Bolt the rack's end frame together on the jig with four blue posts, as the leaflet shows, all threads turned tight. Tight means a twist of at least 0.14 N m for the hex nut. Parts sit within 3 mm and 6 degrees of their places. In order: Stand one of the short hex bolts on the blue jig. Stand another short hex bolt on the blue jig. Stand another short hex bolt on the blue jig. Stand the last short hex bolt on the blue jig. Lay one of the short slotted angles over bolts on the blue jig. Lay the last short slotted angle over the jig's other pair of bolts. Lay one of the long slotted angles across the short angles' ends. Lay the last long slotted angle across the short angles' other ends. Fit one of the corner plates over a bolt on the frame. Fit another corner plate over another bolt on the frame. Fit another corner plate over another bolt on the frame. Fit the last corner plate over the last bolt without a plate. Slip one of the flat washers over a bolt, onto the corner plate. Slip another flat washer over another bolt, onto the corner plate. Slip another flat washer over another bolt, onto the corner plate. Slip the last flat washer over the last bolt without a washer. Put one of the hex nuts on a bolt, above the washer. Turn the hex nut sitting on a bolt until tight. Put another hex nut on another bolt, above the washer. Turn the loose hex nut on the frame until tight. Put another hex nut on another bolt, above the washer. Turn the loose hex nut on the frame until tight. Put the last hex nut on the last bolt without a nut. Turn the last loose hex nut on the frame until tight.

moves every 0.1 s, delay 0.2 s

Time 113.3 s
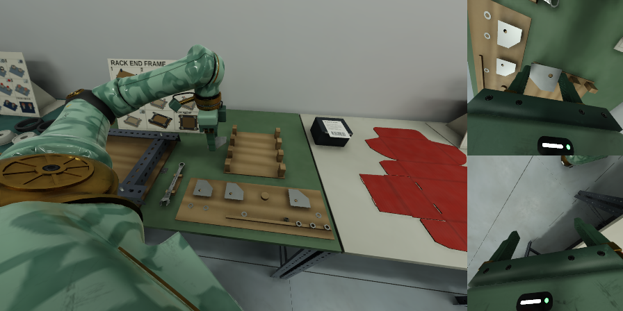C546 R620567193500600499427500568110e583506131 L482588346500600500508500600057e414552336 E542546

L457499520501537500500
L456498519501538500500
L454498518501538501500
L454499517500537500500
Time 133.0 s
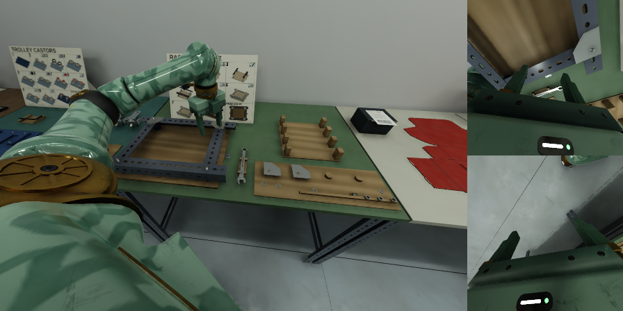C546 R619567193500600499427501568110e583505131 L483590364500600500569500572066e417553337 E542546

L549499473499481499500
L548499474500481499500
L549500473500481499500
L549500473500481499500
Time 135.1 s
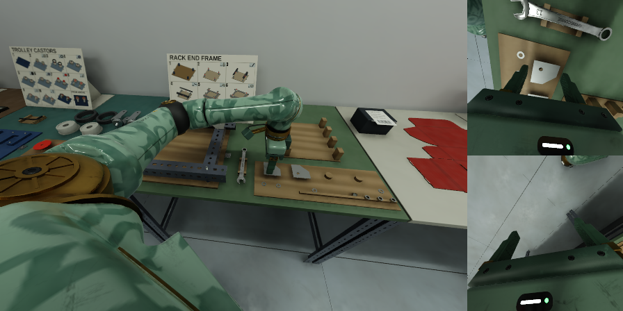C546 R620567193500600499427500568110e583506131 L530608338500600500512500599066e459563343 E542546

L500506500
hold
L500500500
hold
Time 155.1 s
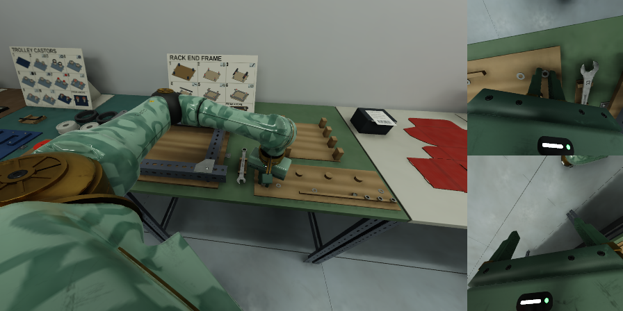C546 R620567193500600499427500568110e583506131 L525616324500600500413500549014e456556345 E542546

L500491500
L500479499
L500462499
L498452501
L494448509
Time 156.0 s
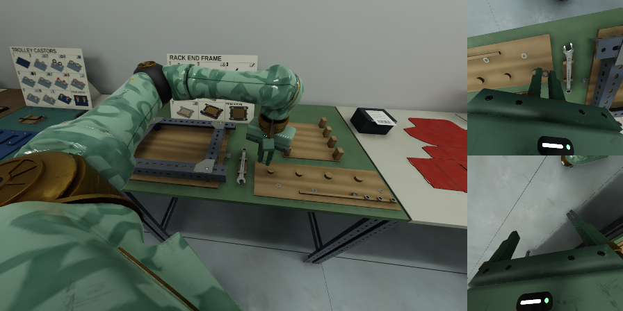C546 R620567193500600499427500568110e583506131 L522591329500600500413500549014e452541346 E542546

L469498550
L470500550
L470500550
L470500550
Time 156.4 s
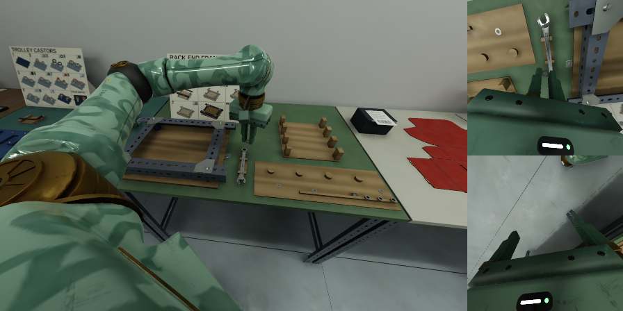C546 R620567193500600499427500568110e583506131 L510588350500600500413500549014e439540345 E542546

L470499550
L470499550
L470500549
L471500547
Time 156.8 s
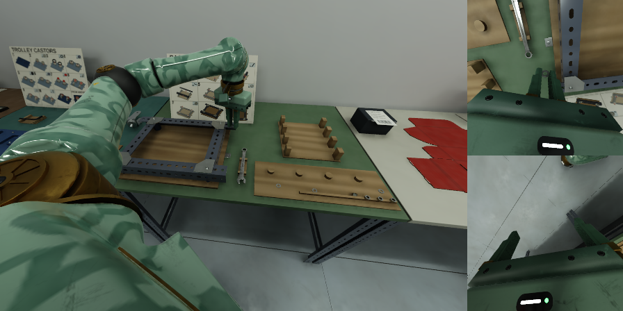C546 R620567193500600499427500568110e583506131 L498588371500600499413501549014e432542343 E542546

L474502543
L483507530
L491512516
L497509506
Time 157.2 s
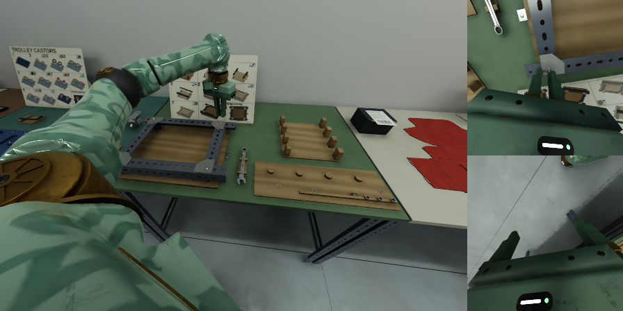C546 R620567193500600499427500568110e583506131 L487589389501600499413501549014e431543343 E542546

hold
hold
hold
hold
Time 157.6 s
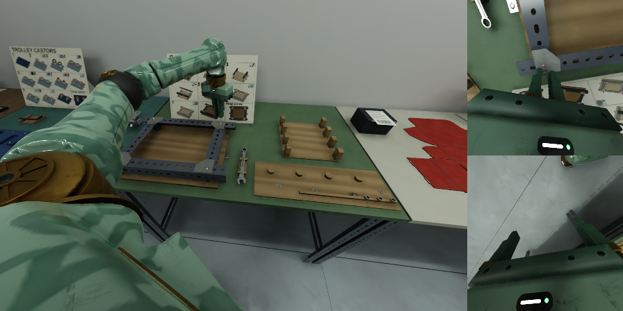C546 R620567193500600499427500568110e583506131 L486592392500600500413500549014e432545343 E542546

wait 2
L502506500
L503512500
L503515500
L501514500
L500511500
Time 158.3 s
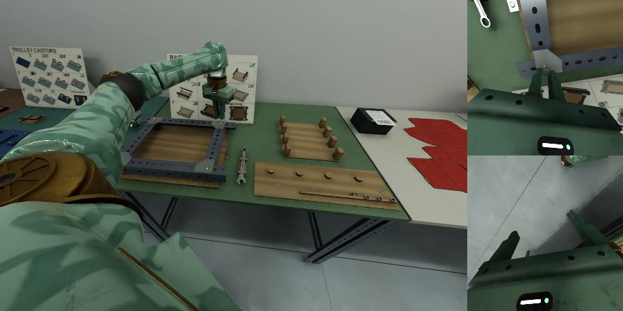C546 R620567193500600499427500568110e583506131 L486595392500600500413500549014e432546344 E542546

L499508500
L500506500
L500506500
L500504500
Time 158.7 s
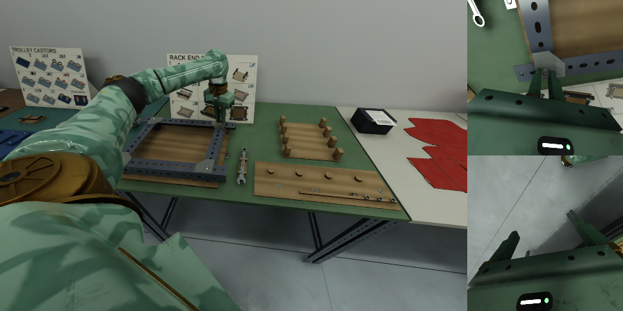C546 R620567193500600499427500568110e583506131 L487600392500600500413500549014e432548344 E542546

hold
hold
L500500499500500500510
hold
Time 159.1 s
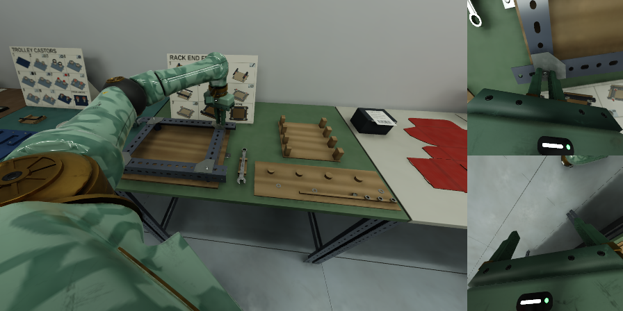C546 R620567193500600499427500568110e583506131 L487601392500600500413500549014e432548343 E542546

hold
hold
L500500500
hold
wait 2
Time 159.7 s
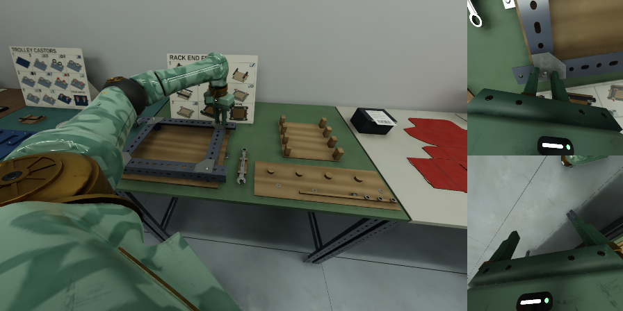C546 R620567193500600499427500568110e583506131 L487601392500600500413500549024e432548343 E542546

L500495499
L501485498
L506476491
L515471479
L523476468
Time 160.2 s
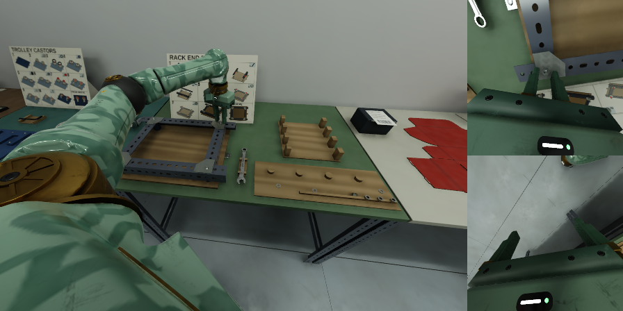C546 R620567193500600499427500568110e583506131 L487597391500600500413500549024e432547343 E542546

L530487460
L533497455
L534500453
L534500453
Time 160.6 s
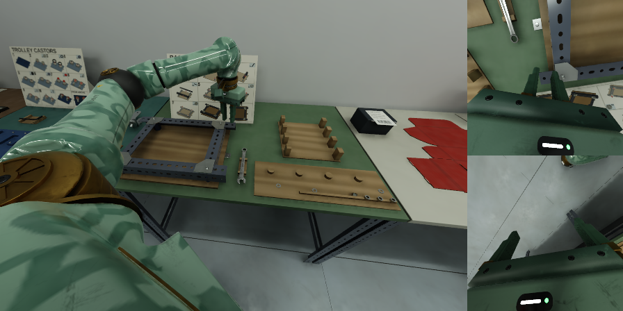C546 R620567193500600499427500568110e583505131 L497590378500600501413500549024e433544344 E542546

L534500453
L535500453
L534500453
L534500453
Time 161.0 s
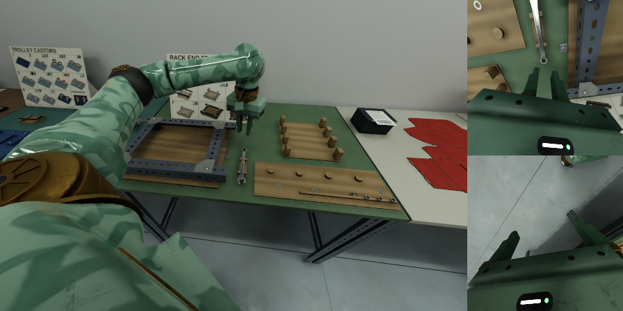C546 R620567193500600499427500568110e583505131 L511590358500600501413499549024e439542345 E542546

L534500453
L534500453
L534499454e539498498
L530505459
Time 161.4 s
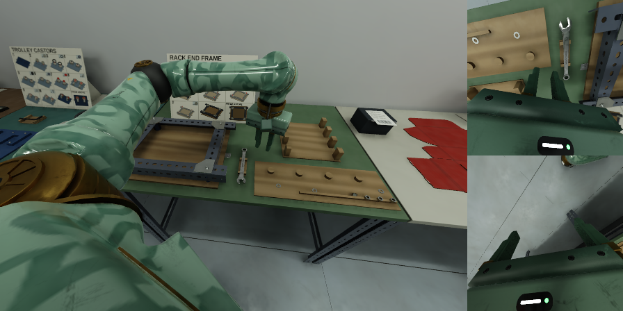C546 R620567193500600499427501568110e583505131 L525590338500600501413499549024e451540346 E542546

L523517467
L515528479
L507533491
L501531498
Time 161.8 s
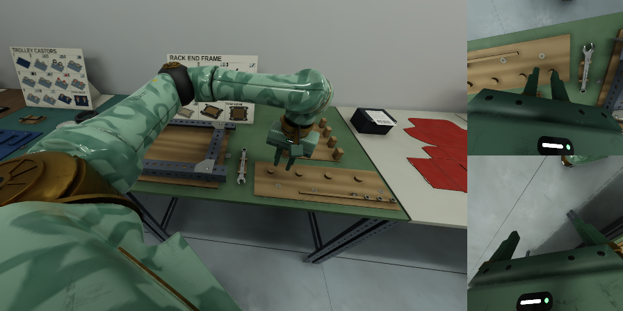C546 R620567193500600499427500568110e583506132 L536595323499600501413499549024e466541345 E542546

L499525500
L499516500
L499507501
L499502500
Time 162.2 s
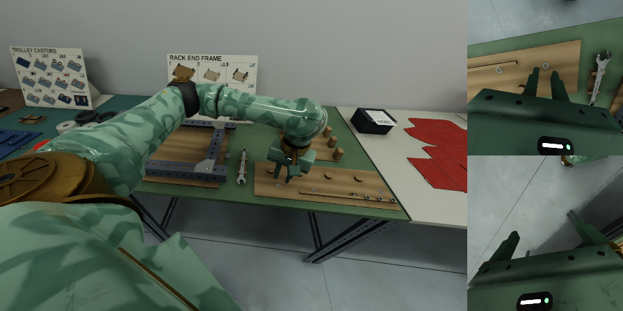C546 R620567193500600499427500568110e583506131 L537607322500600500413499549024e469549344 E542546

hold
hold
L500499500
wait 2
L500506500
L500513500
